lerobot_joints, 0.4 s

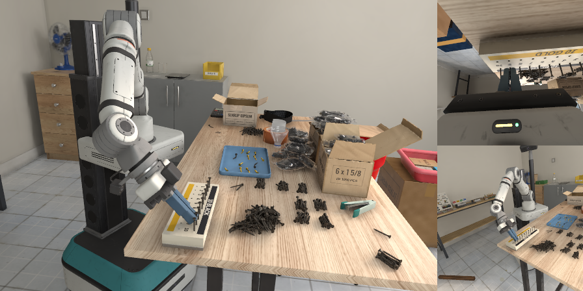R joints 47 46 82 55 52 -107, 625 -400 50, 62 28 -73, -41 91 0, 2. Torso joints 339. Base. Camera 969 -876 412, -48 81 -33, 85 52 4
{"j1.pos": 47.3, "j2.pos": 45.9, "j3.pos": 81.8, "j4.pos": 55.1, "j5.pos": 51.9, "j6.pos": -107.3, "grip.pos": 2, "t1.pos": 339.3, "forward.pos": 0.0, "left.pos": 0.0, "turn_left.pos": 0.0}

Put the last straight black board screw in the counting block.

{"j1.pos": 47.3, "j2.pos": 45.9, "j3.pos": 81.8, "j4.pos": 55.2, "j5.pos": 51.9, "j6.pos": -107.3, "grip.pos": 16, "t1.pos": 339.3, "forward.pos": -0.2, "left.pos": 0.0, "turn_left.pos": 0.0}
